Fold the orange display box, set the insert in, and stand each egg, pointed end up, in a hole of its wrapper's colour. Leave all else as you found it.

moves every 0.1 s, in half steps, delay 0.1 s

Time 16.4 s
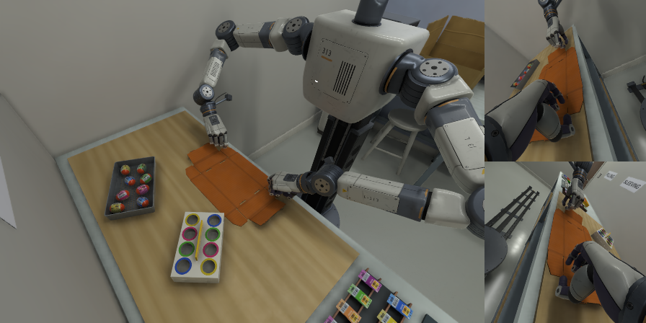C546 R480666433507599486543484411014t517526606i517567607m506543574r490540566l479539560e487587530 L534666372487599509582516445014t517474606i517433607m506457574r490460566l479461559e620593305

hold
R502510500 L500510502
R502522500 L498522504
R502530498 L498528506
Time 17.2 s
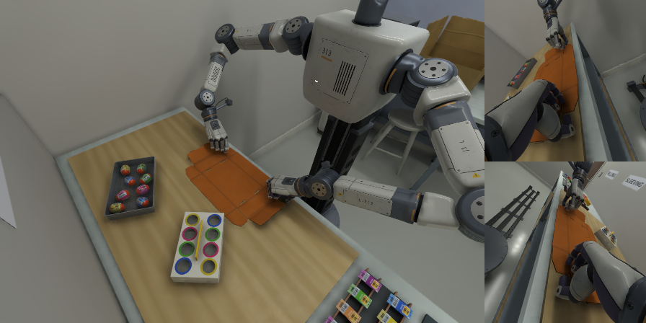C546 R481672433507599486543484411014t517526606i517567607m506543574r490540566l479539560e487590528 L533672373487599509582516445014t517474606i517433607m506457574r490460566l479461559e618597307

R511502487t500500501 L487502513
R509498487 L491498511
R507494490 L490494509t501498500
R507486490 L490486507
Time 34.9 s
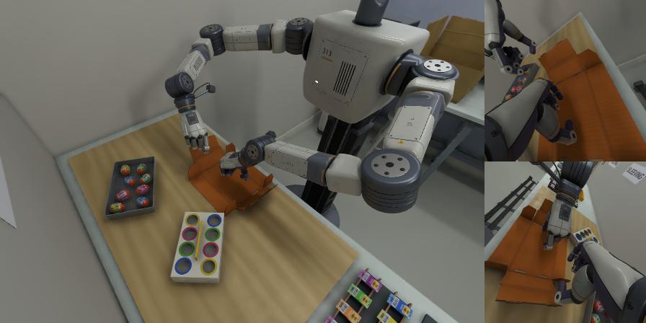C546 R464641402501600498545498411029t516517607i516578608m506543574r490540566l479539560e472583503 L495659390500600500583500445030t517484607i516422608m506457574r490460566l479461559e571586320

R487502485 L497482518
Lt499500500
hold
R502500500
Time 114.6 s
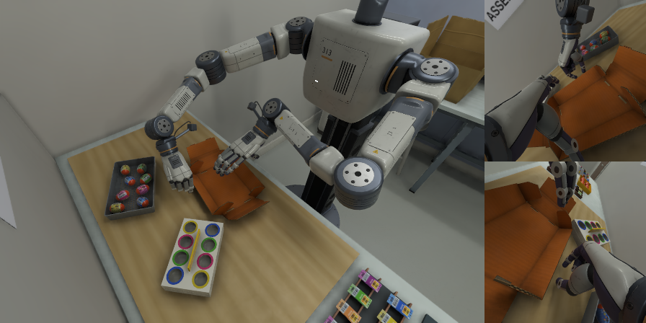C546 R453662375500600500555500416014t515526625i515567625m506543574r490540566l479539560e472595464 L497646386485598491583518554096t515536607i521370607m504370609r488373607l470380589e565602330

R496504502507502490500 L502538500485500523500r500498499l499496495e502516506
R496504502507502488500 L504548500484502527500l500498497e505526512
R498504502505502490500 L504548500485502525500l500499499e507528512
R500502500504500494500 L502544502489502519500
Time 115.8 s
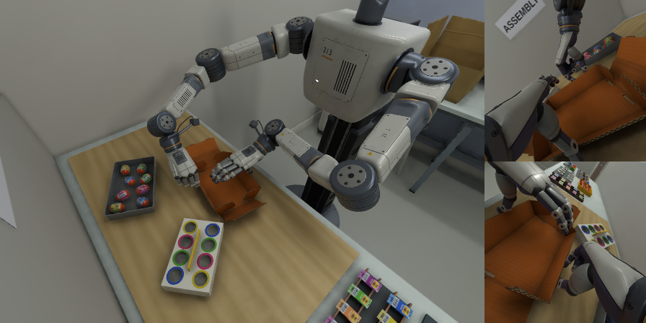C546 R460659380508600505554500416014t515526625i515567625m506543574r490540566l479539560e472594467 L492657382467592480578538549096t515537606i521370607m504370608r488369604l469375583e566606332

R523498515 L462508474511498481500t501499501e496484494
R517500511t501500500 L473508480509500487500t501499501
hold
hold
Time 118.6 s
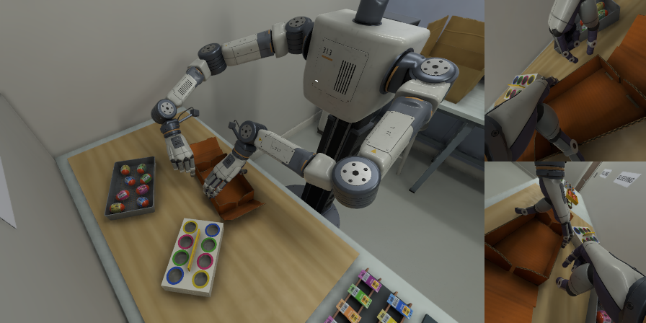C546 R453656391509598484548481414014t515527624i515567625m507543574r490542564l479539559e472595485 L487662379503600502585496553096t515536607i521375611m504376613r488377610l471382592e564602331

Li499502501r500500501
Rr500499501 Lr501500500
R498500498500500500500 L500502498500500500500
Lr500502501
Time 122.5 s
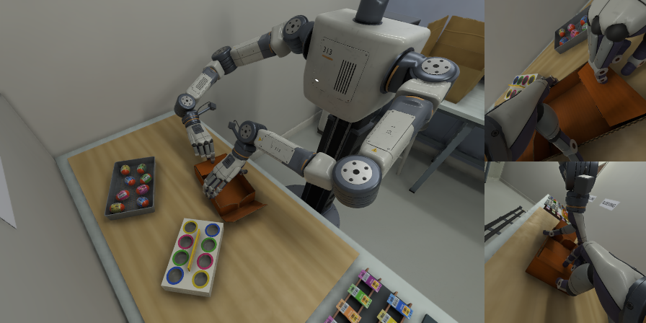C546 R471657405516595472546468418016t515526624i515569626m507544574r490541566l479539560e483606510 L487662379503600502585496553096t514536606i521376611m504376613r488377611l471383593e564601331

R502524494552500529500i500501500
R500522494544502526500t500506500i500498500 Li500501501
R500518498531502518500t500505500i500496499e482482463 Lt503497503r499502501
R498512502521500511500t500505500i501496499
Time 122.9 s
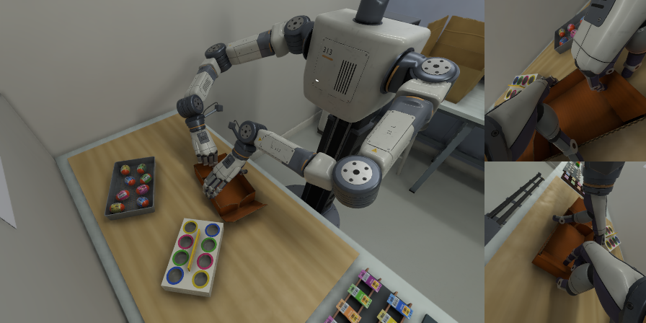C546 R472661404498600505549505413014t515529624i515572626m507544574r490541566l479539560e477600501 L487662379503600502585496553096t514536606i521375611m504376613r488377611l471383593e564601331

R496508506510500505500t500504500
R496506506t500504500i501498500 Lt501498501r500501501
R496504506496500498500t500504500i500499500 Lt500499500i500501500
R496502506488500493500t500504500i500499500 Lt500501499i500499499m500499499r500499499l500499499
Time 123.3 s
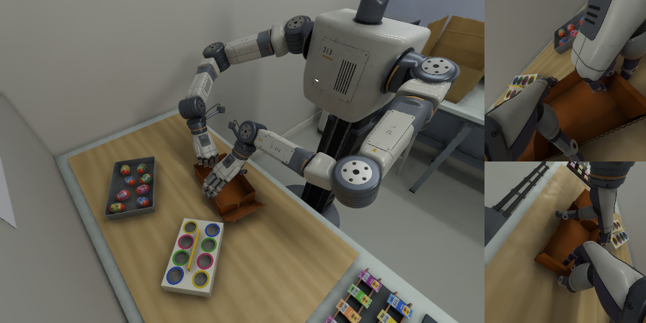C546 R471662405494599511548513413009t515534624i515571626m507544574r490541566l479539560e475599498 L487662379503600502585496552096t515536607i521375611m504376613r487377611l471383593e564601331

R496502506481500489500t500504500 Lt500501499i500497497m500497497r500497497l500497497
R496500506477500487500t499504500
R494500506475500485500t499504500
R494500504475500485500t500500499
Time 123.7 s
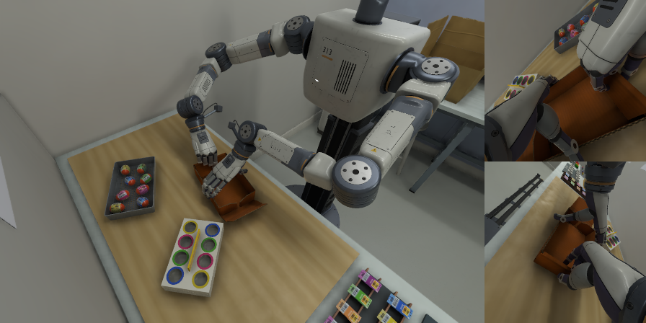C546 R471662406501600498549497413006t515538625i515573626m507544574r490541566l479539560e477600502 L487662379503600502585496553096t515537605i521372608m504373610r488373608l471381590e564601331

R494500504483500491500t501514494i502482495m500500498r500500499l500500499
Rt504527487i505467489m500500497r500500497l501500497 Lr500501501
Rt505535481i507460483m500500497
R500498498i505465484m500500497r500500497 Li500500501r500502501
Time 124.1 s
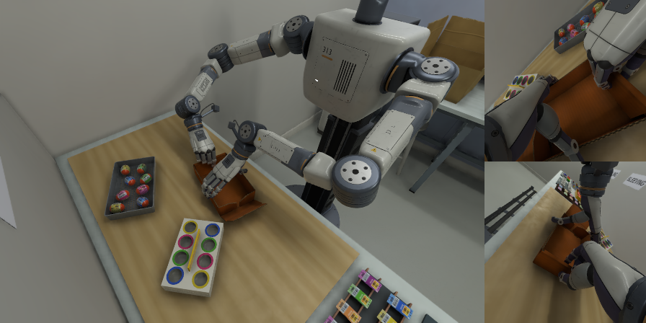C546 R471663406507599488548486413000t516541623i517568625m507544572r490541564l479539558e479602506 L487662379503600502585496553096t515537605i521372608m504373610r488373608l471380590e564601331

Ri504466485m500500497r500500497l501500497 Lr500502501
R500498500498500500500t505534481m500500497 Lt499500500
R498498502492500494500m500500497r500500497 Li499501501
R498496502483500491500m500500497r500501497l500500498 Lr500502502
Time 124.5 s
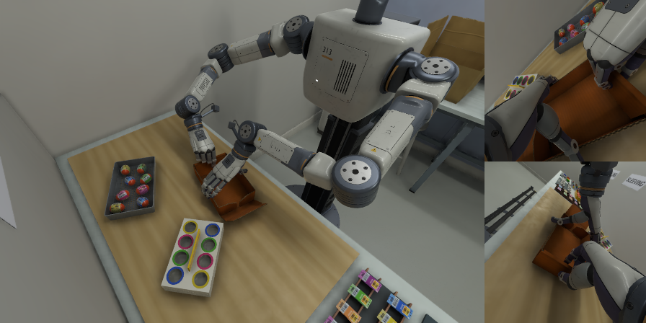C546 R471662406507599487548485414000t516541623i517567625m507544569r490540561l479539555e479603506 L487662379503600502585496553096t515537605i521371608m504373610r488373608l471380590e564601331

R498494504479500489500 Li499502501
R498494504479500489500t504533481m500500497r500501497l500501498 Li500502501
Lt500499501r500503501
R500498498494500496500
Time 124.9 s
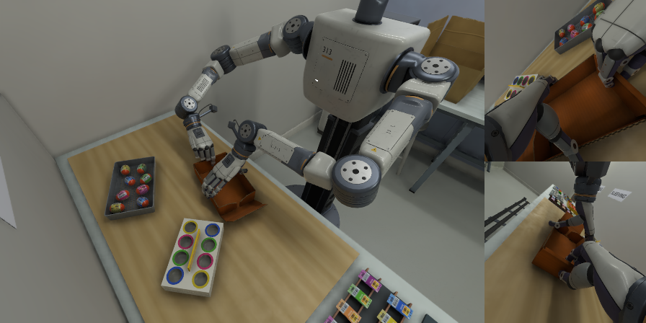C546 R470662406514596474546471416000t517544622i517563624m507544565r490541558l479540553e482605509 L487662379503600502585496553096t514537605i520372608m504373610r487373608l471380590e564601331

Rt504529483i503472486m500501498r500501499l500501499 Lt501499501
Lt502500501i501502501
R504498498504498502500t504526486i503474488l500501499
R506502494519498509500t502520490i501480492r499501499l500501499 Lt502500500
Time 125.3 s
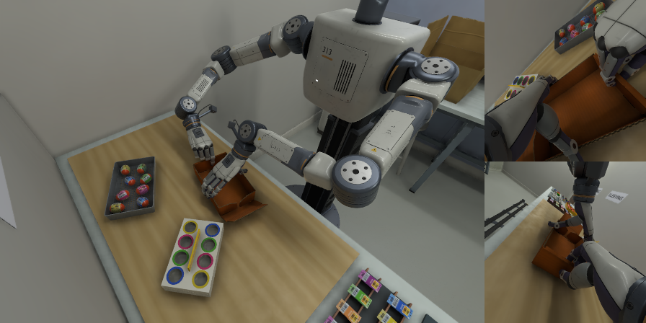C546 R470662406515595473546470417000t517545622i518563624m507545563r490542556l478541551e482606510 L487662379503600502585496553096t514537606i520372608m504373610r487374608l471380590e564601331

R507508490533498518500t502516493i501485494 Lt501500500
R505514490535500520500t503513494i502488496e474472467 Lt500500499
R504520494529500516500t503511495i502491497 Lt501500500
R502528498519500509500t502510496i501493498
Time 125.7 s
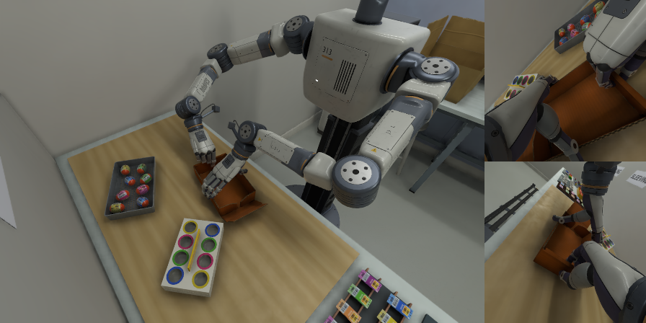C546 R471663406504600493549492413000t516543622i516562624m507545563r489543556l478542551e479602505 L487662379503600502585496553096t515537605i521372608m504373610r487374608l471380590e564601331

R500538502t502509497i501494499 Lt501500499r501502502
R500548504t500509497i501493498 Lt500500499
R498556506i501494498
R498554508506500500500t500510496i501496498 Li500500501
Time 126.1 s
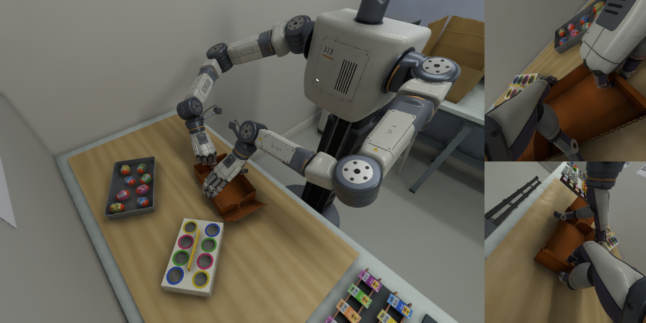C546 R471664405500600496549496413000t516540623i516560623m507545559r489543556l478542551e477601503 L487662379503600502585496553096t515537605i521373609m504373610r487374609l471380590e564601331

Lt500501499i500499500
Rt500511496i500498500
L494504498r501502501
R499548510t500508497m500500502 Li500501500
R498528504t500503499i500499499 Lr500502500
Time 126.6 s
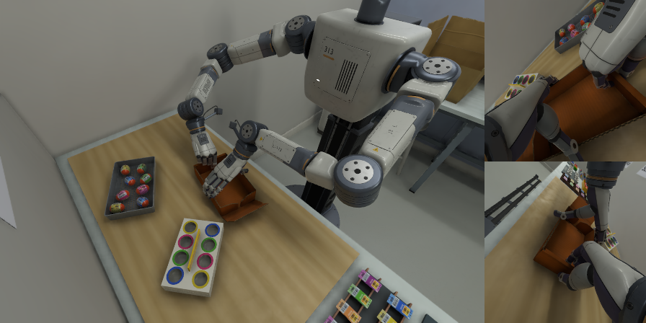C546 R471665405499600496549497413000t516539624i516560623m507545558r489543556l478542551e478602502 L488662379503600502585497553096t515537605i521371608m504373610r488374609l471380590e564602331

R500506500t500499500i500501499m500500501 Lt500502499
R500502498t500497500i500503500
R500498498t500495500i500505500 L498496498
R502480498502498500500t500484500i500511502m500498507r500498504l500499504 L498470494498506502500t500502498r500499500
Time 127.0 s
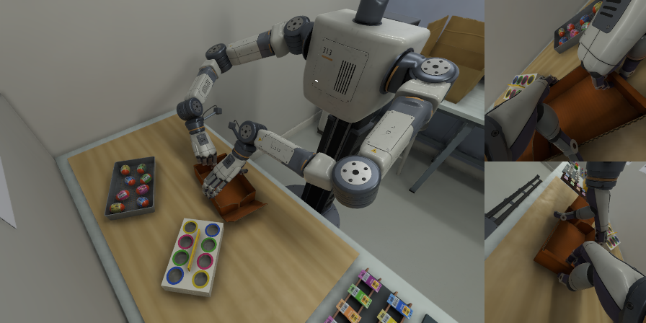C546 R471664405500600498549498413001t516537624i516561623m507545559r489543556l478542551e477601502 L487662379503600502585496553096t514537605i521373609m504373610r488376609l471380590e564602331

R502458498504496502500t499486501i499508502m500496509r500499504l500499503 L497442490498512504500i500499500
R502440498i499504502m500499510r500498507l501498506 L501428486498524504500t500501500i500498499m500497498r500494496l498495494
R502436498500498500500t499497500i499501501m500500506l501499503 L507434484498536504500t500500501e528454456
R502450494498498498500m499501505r500500504l500500503 L511446479498548508500i500499499l498495494e543458449
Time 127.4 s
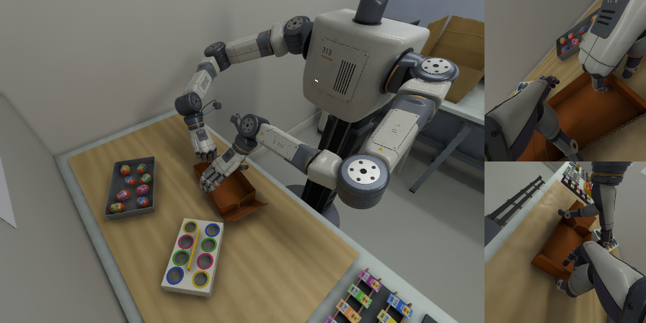C546 R471657404500600500551500414018t516523624i515571625m507542568r490541560l478540554e476599502 L487653378502600501589498545096t514537605i521371608m504373610r488374608l471379589e566597327

R504470492496500496500m499501504r500500502l500500502 L515460477499554510500t501499500e555464447
R505488490496500496500m500500502r500500502e498494500 L518470473501558512500m500499500e565468448
R506498492496500496500m500501502 L516476473501556512500
Rr500500502l501500501 L511486483500538508500
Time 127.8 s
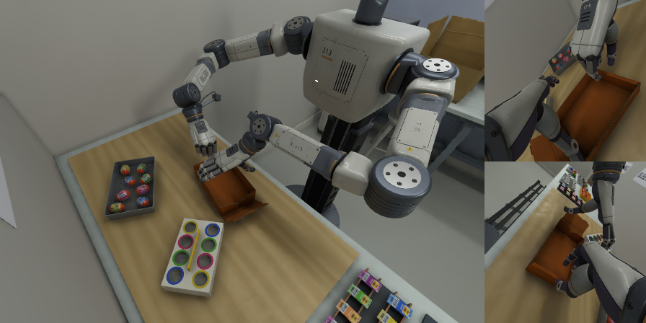C546 R472649403502600497551497414019t515523624i515571625m506543573r490541564l478540558e475596502 L489643373495600500600505509096t515537605i521371607m504370608r488370605l469375583e576588317

R502502498498500498500 L504496494
hold
hold
hold
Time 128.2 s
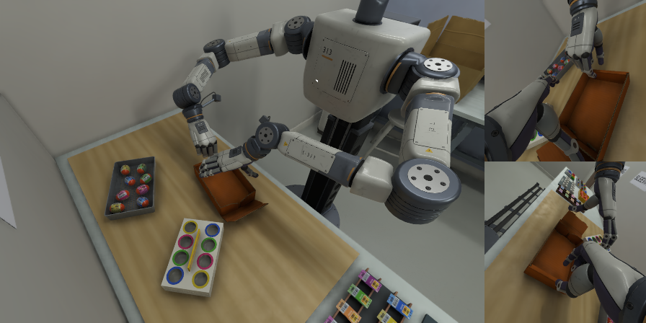C546 R472649402503600496551495414020t515523624i515571625m506544574r490541566l479540559e475596502 L491641371492600502599508492096t516537605i521371607m504369608r488370605l469374583e581586313

Rl500499501
L502502500
R502500500
L500502500
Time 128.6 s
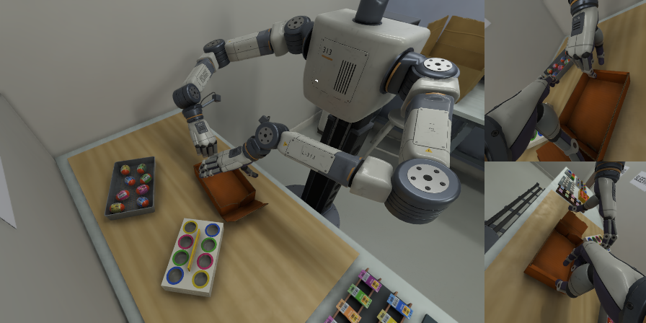C546 R473649402503600496551495414020t515523624i515571625m506544574r490541566l478539560e475596502 L491642371492600502599508492096t516537605i521371607m504369608r488370605l469374583e581586313

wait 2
Lt500499502i500501501m500501500
Lt500495506i498506506m500519506r500508504l500502502
L500502500t502488511i496514512m500558501r499545510l501518516
Lt500482514i495520514m501578478r501580488l506560519
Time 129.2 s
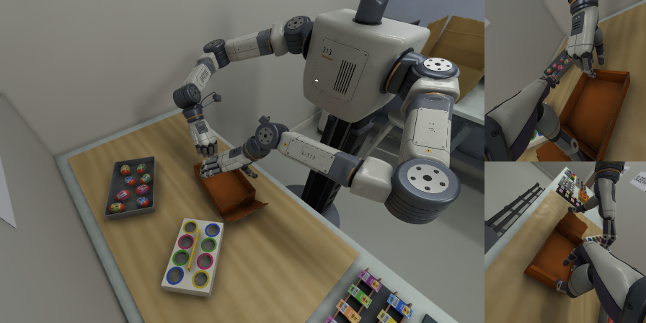C546 R473649402503600496551495414020t515523624i515571625m506544574r490541566l478539560e475596502 L491642371492600502599508492096t516534609i520373611m504381612r488375607l469376585e581586313

Lt501482512i496519511m502563462r502576465l509581491
Lt501487507m502530468r501544456l507564462
Lt499493503i499505502m501508485r501513473l504528461
Lm501502494r501503487
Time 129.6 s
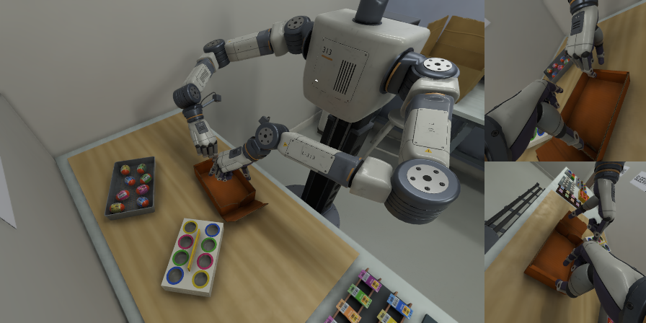C546 R473649402503600496551495414020t515523624i515571625m506544574r490541566l478539560e475596502 L491642371492600502599508492075t517514622i515394624m506455579r489459575l478460573e581586313

Ll501500494
L506498492502512502500t499488502i499511502r500500496l500500496
L517496475504532508500i500512502l500500497
L526496462507546514500t500487501i500513501
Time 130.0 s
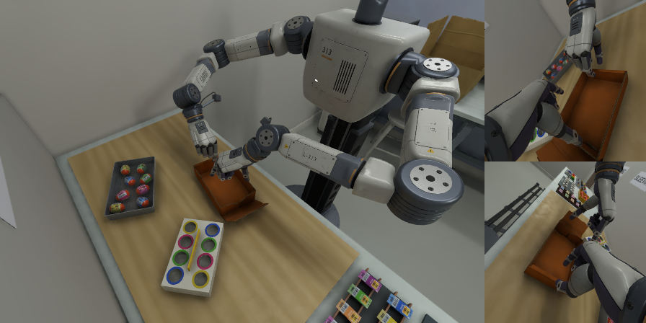C546 R473649402503600496551495414020t515523624i515571625m506544574r490541566l478539560e475596502 L491642370491600503599509486063t515507624i515401625m507456575r490460567l478461561e582586313

L528496460509548514500t500490500i500511500
L524494463509546514500t500491500i500511500
L518494465509542514500t500490500i500511500
L516494467507540512500t500490500i500511500e538528494
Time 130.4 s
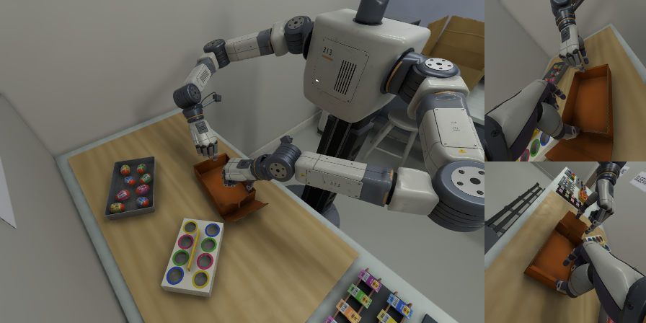C546 R473649402503600496551495414020t515523624i515571625m506544574r490541566l478539560e475596502 L497641362484598513587520456043t515494625i515415626m507456575r490460566l478461560e594581307

L518496467509544512500t500491500i500511500
L522496465509550514500t500491500i500512500
R502500496 L524496461509552516500t500492500i500506500
R504502494 L524496461511548515500t500490500i500505500
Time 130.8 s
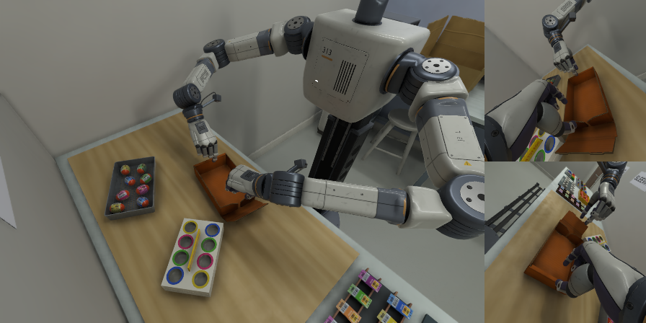C546 R473649402503600496551495414020t515523624i515571625m506544574r490541566l478539560e475596502 L500639355481595524567530432025t515482625i515429626m507456575r490460566l478461560e602589307

R509506483 L526504456511536513500t500497499i500507499m500500499
R518508469 L529512448513520513500t500499500i500502500
R526510458 L535518442513508509500t500498500e530518500
R529512452 L538522438512504507500t500497500e532514500
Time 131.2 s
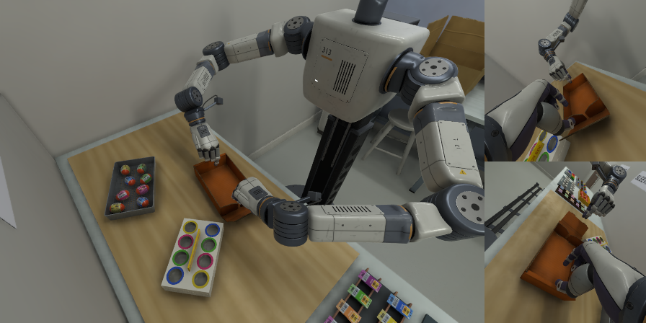C546 R475651397503600496551495414020t515523624i515571625m506544574r490541566l478539560e475598499 L506640346478591536548542423017t515477625i515434625m507456574r490460566l478461560e605598308

R527516454 L535524444510502507500m500500501e526516502
R522520463 L527526454510500507500e520518505
R516526473 L518528467508500506500
R513530479 L513528475506500504500
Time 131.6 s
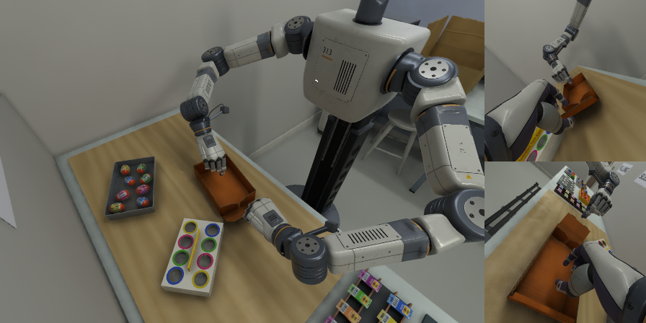C546 R481654389503600496551495414020t515523624i515571625m506544574r490541566l478539560e474600491 L513645335474586543544551426015t515474625i515433626m507456574r490460566l478461560e610601309

R509528485 L509530485506500502500
R506526492 L505532490506500502500
R504524496 L502534498504500502500
R502522498 L498536504502500502500
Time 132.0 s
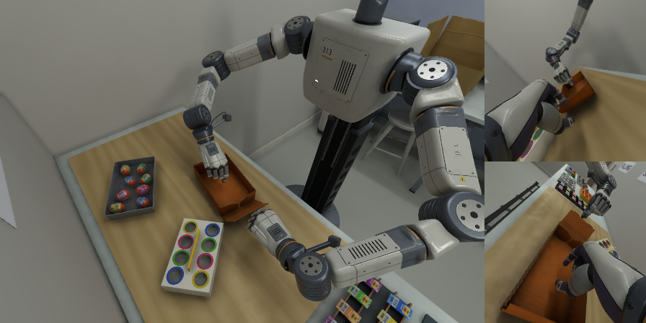C546 R482660386503600496551495414020t515523624i515571625m506544574r490541566l478539560e475604488 L514652332472584547543555428015t515474624i515433626m507456575r490460566l478461560e610605310

R500520500 L496536506502500502500
R498518500 L496536506504500502500
R500514500 L498526504
L498512502
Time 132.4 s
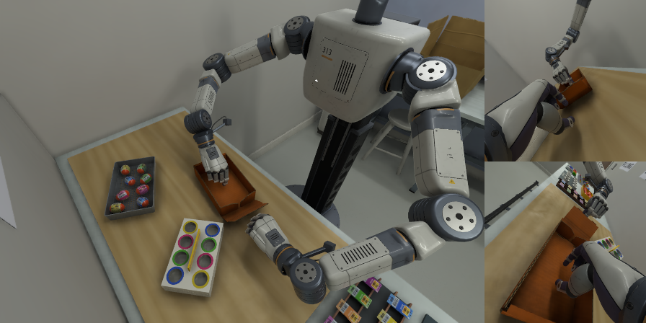C546 R482664386503600496551495414020t515523624i515571625m506544574r490541566l478539560e476606487 L514659333471582549543557430015t515474624i515433626m507456575r490460566l478461560e608609313

hold
hold
L500500500
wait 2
R498500500
hold
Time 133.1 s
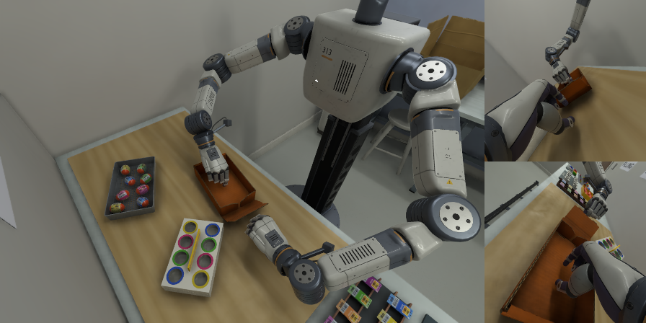C546 R482664386503600496551495414020t515523624i515571625m506544574r490541566l478539560e476606487 L513660334471582549542557430015t515474624i515433626m507456575r490460566l478461560e608610314

hold
R498514502 L482494527498500500500e492496498
R498528502 L465490556e484496501
R498526502 L460482566502500502500
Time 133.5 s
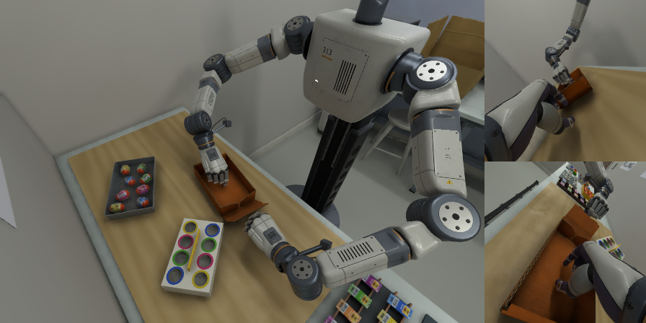C546 R482666386503600496551495414020t515523624i515571625m506544574r490541566l478539560e476606487 L511659337471582549542557429015t515474624i515433626m507456575r490460566l478461560e607610313

R498518502 L463478560508500506500
Rt499499501 L465480554512500507500
R500518500500498500500 L465486552512500507500e483532521
Rt498498501 L467494548
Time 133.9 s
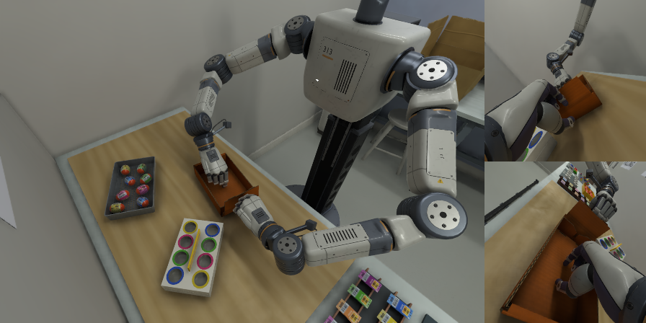C546 R482667386503600496551495414019t516523624i515571625m506544574r490541566l478539560e477607486 L504654350468578553540562433015t515474624i515433626m507456575r490460566l478461560e603612315

L471502546500500498500i499499500
L474504536485500491500
L480510529473500484500i499495501
Rt497499501 L483516523461500476500i499492501
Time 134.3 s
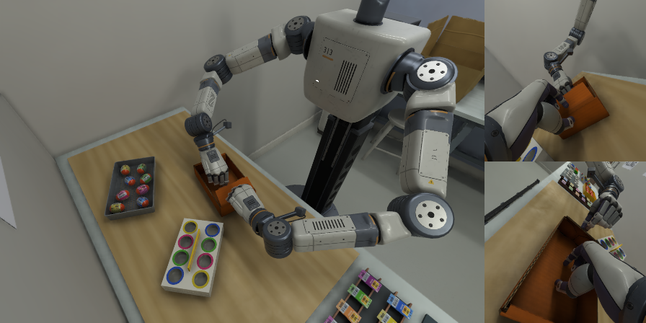C546 R482667386502600496552496414021t516522624i515571625m506544574r490541566l478539560e476607486 L499654358470581550542558430012t515474624i515438624m507456575r490460566l478461560e599614318

L487520519452500471500i499493501
L489522513446500467500i499495500e445422483
L490524507446500467500e435420492
L492524502450500471500e434430502
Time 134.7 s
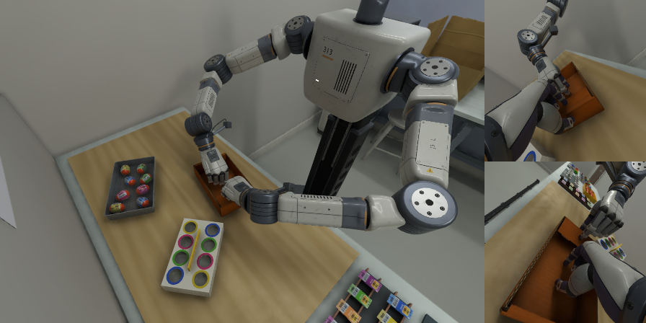C546 R482667386502600496552496414020t516523625i515571625m506544574r490541566l478539560e476607486 L497658361489598518550521416016t515474624i514430625m507456575r490460566l478461560e591602314

L494522502456500474500t500495500i500498500e437444512
Rt496498500 L496516500469498482500i501499500
R498520502 L498512496481498489500t500495500
L502510494490500493500t500500499
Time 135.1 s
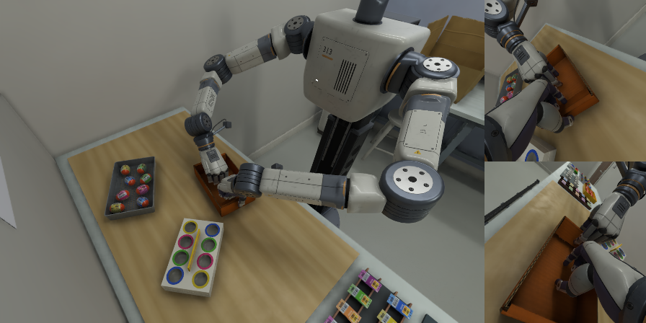C546 R482667386502600496552496414019t516523624i515571625m506544574r490541566l478539560e476607486 L497662360505600492552490415014t515470625i515427625m507456575r490460566l478461560e579590315

Lt500494498i501508499m500500498r500500499l501500499
Rt496497501 L500506494506500502500i501508499r500500498l501500498
L500506494514500507500m500500497
L502504492519500511500r500500498l500499498
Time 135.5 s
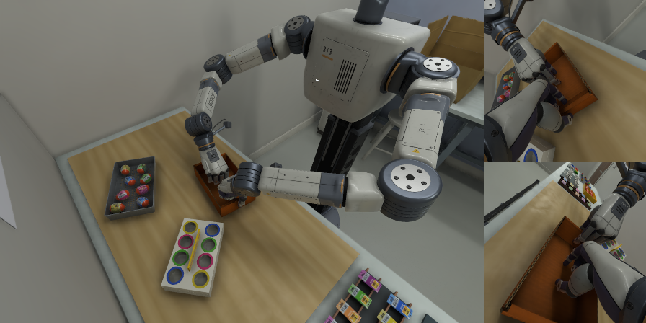C546 R482667386502600496551496414019t515523624i515571625m506544574r490541566l478539560e476607486 L498662360505599491551490415009t515466623i515428625m507456573r490460565l479461559e578590316

L502500492523500513500
L502500492525500515500
Rt496497500 L500500492525500515500i501507499
L498500494517500509500t501498500
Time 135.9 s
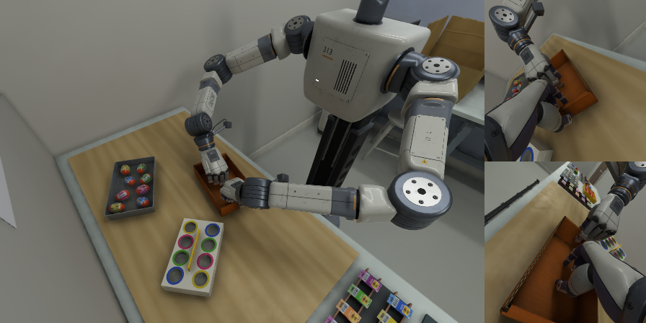C546 R482667386502600496551496414020t515523625i515571625m506544574r490541566l478539560e476607486 L498662360496600507551508415008t515465623i515429625m507456571r490460563l479460557e585596314

hold
Lm500500499
Lt501496499i501508499r500499499
Lt501494498i501509498l500500499
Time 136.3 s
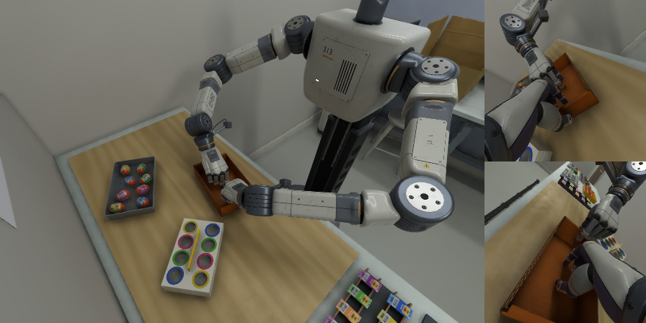C546 R482667386502600496551496414020t515523624i515571625m506544574r490541566l478539560e476607486 L498662360493599512551513415008t515466623i516430625m507456571r490460563l479460557e588599314

L498502496502500502500t501492498i501510498m500500499
Rt496496501 L500502494510500505500t501491497i501511497r500500499
L500500494517500509500t501491497i501511497m500500499l501500499
L500498494521500511500t501489497i501512497r500500499
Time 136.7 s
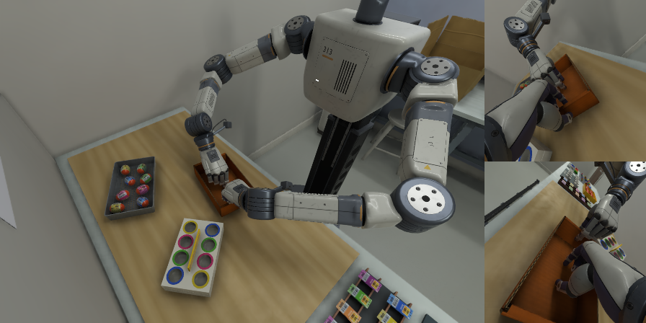C546 R482667386502600496551496414020t515523624i515571625m506544574r490541566l478539560e476607486 L498662359490598516551519416005t516464623i516432625m507456570r490459562l478460556e589600314

Rt495496500 L500498494519500511500t501489496i501513497m500500499
L498498496512500507500t501488496i501513497l500500499
Lt502486495i502514496m500500499r500499499e504498498
Lt502485495i502515496
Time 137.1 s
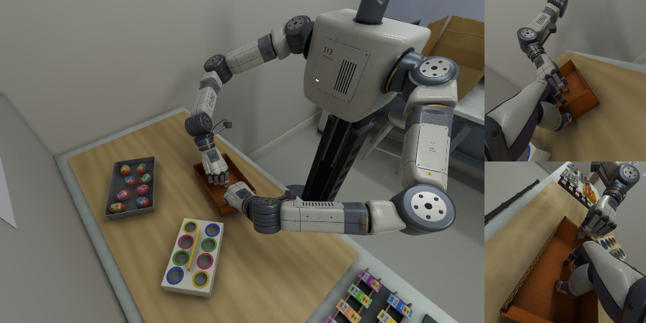C546 R482667386502600496551496414021t515522624i515571625m506544574r490541566l478539560e476607486 L498661359484595527549531418003t515463623i515434625m507456569r490459561l479460555e593606315

Lt502483494i502516495m500500499
Lt502482493i502517495r500500499
L496500500496500498500t503480492i503517494m500500499l500499499
L494506504479500487500t502480492i503518494m500500498r500500498
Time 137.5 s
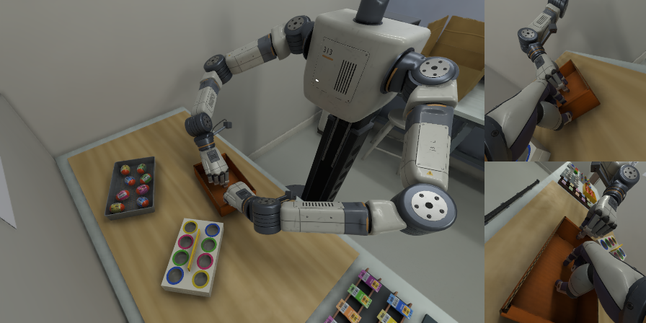C546 R482667386502600496551496414021t515522624i515571625m506544574r490541566l478539560e476607486 L498661359484595526549531418001t516462623i515436624m507456568r490459560l478460555e593605315

L492512508467500478500t502478491i503519493r500499498l500499498
L494520506465500478500t502479491i503520493m500500497r500499498
Rt496498501 L496530504473500484500t502480492i503517495r500499498l501499498
L498542500483500489500t502481492i502515495m500499498r500499498
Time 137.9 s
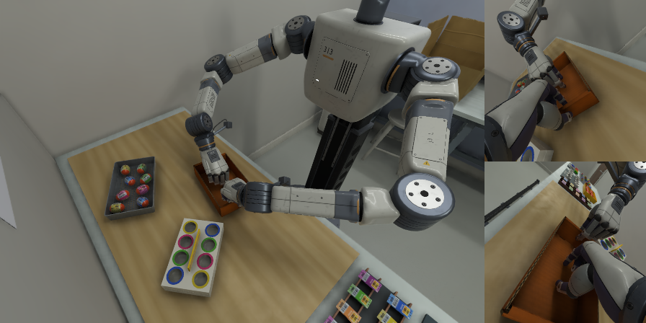C546 R483667386502600496552496414020t514522624i515571625m506544574r490541566l478539560e476607486 L498661359495600506551508415001t516463624i516438624m507456565r490458558l478459553e586597314

L500552496t502481493i503515495
Rt498497501 L502562494t501481493m499499499l500500499
L504562494t501481493i502516495
Rt499496501 L506554494t501481493i502517495
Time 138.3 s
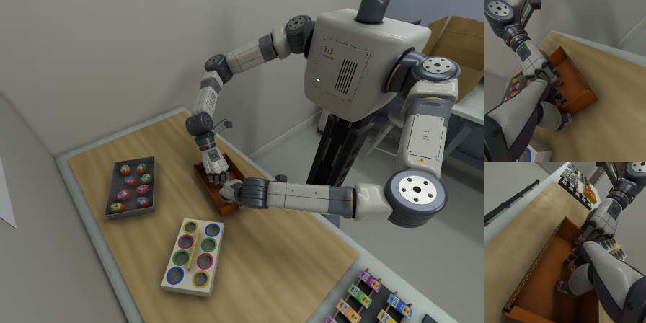C546 R483667386502600496552496414020t513523625i515571625m506544574r490541566l478539560e477607486 L497665360497600502552504414006t516465624i516435624m506455563r490457557l478458551e583596315

hold
L506548492
Rt500496501 Lt502481493i503516496
L506544492500500494500t502476491i503521494
Rt500495500 L505532490506500498500t504465483i506532487e510510499
